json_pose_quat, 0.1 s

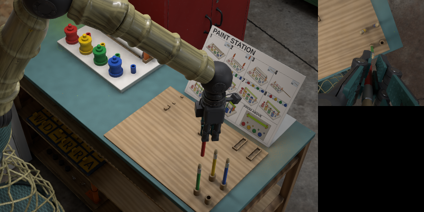R 549 -676 311, 0 -1 -100, -59 -81 1, 11. Base. Camera -153 -1259 1407, 44 51 -73, 76 -65 0
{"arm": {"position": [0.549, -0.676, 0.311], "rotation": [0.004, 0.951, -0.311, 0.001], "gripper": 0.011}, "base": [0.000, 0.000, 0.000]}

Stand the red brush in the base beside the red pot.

{"arm": {"position": [0.559, -0.622, 0.318], "rotation": [0.001, 0.951, -0.310, -0.001], "gripper": 0.000}, "base": [0.000, 0.000, 0.001]}
